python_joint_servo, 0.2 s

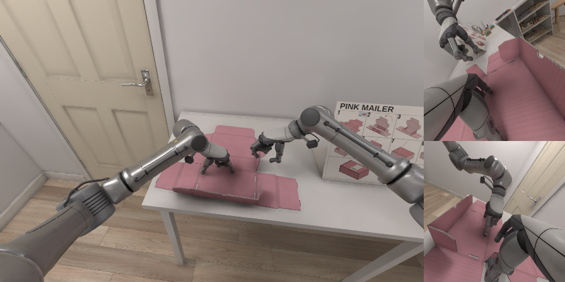R joints 52 42 -46 89 93 -65 -33, 660 -114 95, -11 13 -99, 23 97 10, 22, tips 15 24 122, 17 78 124, 6 47 80, -11 43 71. L joints 40 26 -39 91 63 -71 -29, 643 54 14, 2 0 -100, -22 97 0, 72, tips 9 9 133, 15 -111 134, 7 -47 79, -11 -44 70. Torso joints 788. Base. Camera 133 9 644, 74 10 -67, 13 -99 0
right.servo_j([0.900, 0.728, -0.797, 1.551, 1.628, -1.139, -0.567])
right.gripper.move(0.022)
right.move_thumb(0.015, 0.024, 0.122)
right.move_index(0.017, 0.078, 0.124)
right.move_middle(0.006, 0.047, 0.080)
right.move_ring(-0.011, 0.043, 0.071)
left.servo_j([0.702, 0.453, -0.684, 1.593, 1.104, -1.233, -0.514])
left.gripper.move(0.072)
left.move_thumb(0.009, 0.009, 0.133)
left.move_index(0.015, -0.111, 0.134)
left.move_middle(0.007, -0.047, 0.079)
left.move_ring(-0.011, -0.044, 0.070)
torso.move(0.788)
base.move(0.000, 0.000, 0.000)

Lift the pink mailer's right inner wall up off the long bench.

right.servo_j([0.810, 0.806, -0.736, 1.592, 1.720, -1.162, -0.657])
right.gripper.move(0.023)
right.move_thumb(0.015, 0.023, 0.122)
left.servo_j([0.693, 0.446, -0.690, 1.555, 1.116, -1.216, -0.550])
left.gripper.move(0.068)
left.move_thumb(0.009, 0.006, 0.134)
left.move_index(0.016, -0.109, 0.135)
torso.move(0.787)
